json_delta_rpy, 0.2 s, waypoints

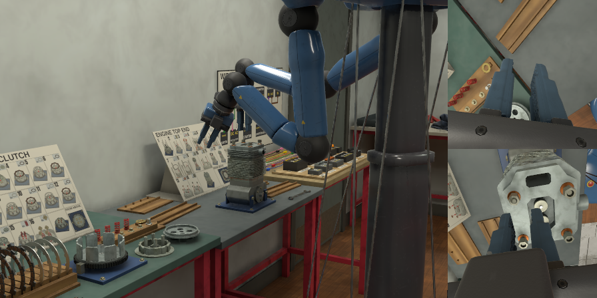R 587 141 1072, 0 0 -100, -81 -59 0, 21. L 364 390 1066, 44 27 -85, -28 -86 -42, 22. Base. Camera -1344 1064 1349, 90 -39 -17, -40 -92 0

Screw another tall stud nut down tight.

{"right": {"position": {"x": -10.0, "y": 2.0, "z": 4.8}, "rotation": {"roll": 0.0, "pitch": 0.1, "yaw": 25.9}}, "base": {"forward": -0.5, "left": 0.2, "turn_left": 0.0}}
